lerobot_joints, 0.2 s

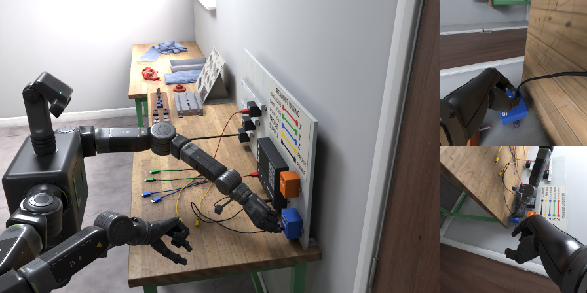R joints 80 103 -66 140 85 -41 -41, 375 -322 192, 67 -24 -71, 34 94 0, 19, tips 15 23 124, 15 71 126, 7 44 74, -10 41 66, -21 39 59. L joints 90 4 -109 54 86 -12 -52, 692 -97 55, 80 -5 -60, 6 100 0, 0, tips 14 -35 124, 16 -55 126, 7 -45 63, -10 -43 56, -22 -42 51. Torso joints 292. Base. Camera 347 -1158 908, 14 89 -44, 99 -17 -3
{"right_j1.pos": 79.5, "right_j2.pos": 102.6, "right_j3.pos": -66.4, "right_j4.pos": 140.1, "right_j5.pos": 85.2, "right_j6.pos": -40.7, "right_j7.pos": -40.7, "right_grip.pos": 20, "right_thumb_x.pos": 15.3, "right_thumb_y.pos": 23.2, "right_thumb_z.pos": 124.2, "right_index_x.pos": 15.3, "right_index_y.pos": 71.1, "right_index_z.pos": 125.7, "right_middle_x.pos": 6.6, "right_middle_y.pos": 43.5, "right_middle_z.pos": 73.7, "right_ring_x.pos": -10.2, "right_ring_y.pos": 40.7, "right_ring_z.pos": 65.7, "right_little_x.pos": -21.2, "right_little_y.pos": 39.1, "right_little_z.pos": 59.2, "left_j1.pos": 89.5, "left_j2.pos": 3.9, "left_j3.pos": -108.5, "left_j4.pos": 54.5, "left_j5.pos": 85.9, "left_j6.pos": -12.1, "left_j7.pos": -51.7, "left_grip.pos": 0, "left_thumb_x.pos": 14.5, "left_thumb_y.pos": -34.9, "left_thumb_z.pos": 124.4, "left_index_x.pos": 16.1, "left_index_y.pos": -55.3, "left_index_z.pos": 125.6, "left_middle_x.pos": 6.5, "left_middle_y.pos": -45.0, "left_middle_z.pos": 62.9, "left_ring_x.pos": -10.0, "left_ring_y.pos": -42.8, "left_ring_z.pos": 55.6, "left_little_x.pos": -21.8, "left_little_y.pos": -41.9, "left_little_z.pos": 50.6, "t1.pos": 292.1, "forward.pos": 0.0, "left.pos": 0.0, "turn_left.pos": 0.0}

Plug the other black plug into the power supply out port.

{"right_j1.pos": 79.6, "right_j2.pos": 102.7, "right_j3.pos": -66.3, "right_j4.pos": 140.2, "right_j5.pos": 85.2, "right_j6.pos": -40.7, "right_j7.pos": -40.7, "right_grip.pos": 20, "right_thumb_x.pos": 15.5, "right_thumb_y.pos": 23.9, "right_thumb_z.pos": 124.3, "right_index_x.pos": 15.3, "right_index_y.pos": 71.1, "right_index_z.pos": 125.7, "right_middle_x.pos": 6.5, "right_middle_y.pos": 43.5, "right_middle_z.pos": 73.1, "right_ring_x.pos": -10.2, "right_ring_y.pos": 40.7, "right_ring_z.pos": 65.6, "right_little_x.pos": -20.9, "right_little_y.pos": 39.1, "right_little_z.pos": 59.3, "left_j1.pos": 89.8, "left_j2.pos": 4.4, "left_j3.pos": -109.3, "left_j4.pos": 56.2, "left_j5.pos": 82.1, "left_j6.pos": -11.6, "left_j7.pos": -47.1, "left_grip.pos": 0, "left_thumb_x.pos": 17.6, "left_thumb_y.pos": -58.8, "left_thumb_z.pos": 115.4, "left_index_x.pos": 20.7, "left_index_y.pos": -32.5, "left_index_z.pos": 115.0, "left_middle_x.pos": 6.5, "left_middle_y.pos": -45.1, "left_middle_z.pos": 62.8, "left_ring_x.pos": -10.1, "left_ring_y.pos": -43.0, "left_ring_z.pos": 55.2, "left_little_x.pos": -21.4, "left_little_y.pos": -41.9, "left_little_z.pos": 50.7, "t1.pos": 292.0, "forward.pos": 0.0, "left.pos": 0.0, "turn_left.pos": 0.0}
